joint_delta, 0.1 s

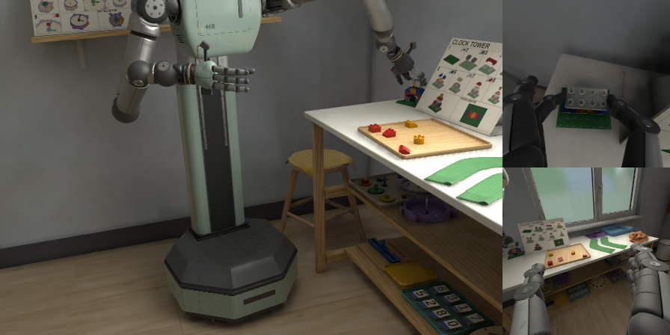R joints -4 21 12 130 -63 -1 136, 490 -95 1020, 54 84 -7, 84 -54 -2, 126, tips 0 -75 145, 23 74 147, 0 74 147, -23 74 147. L joints 101 22 123 109 14 -27 -30, 236 782 857, 1 70 -72, 100 -3 -1, 56, tips 0 39 144, 23 -79 145, 0 -35 146, -23 -78 145. Torso joints 702. Base. Camera 1791 -694 1253, -86 39 -34, 44 90 -7

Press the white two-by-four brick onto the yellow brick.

L498497504504496496503485t500464488i500500500m500551476r500500500 B500500500
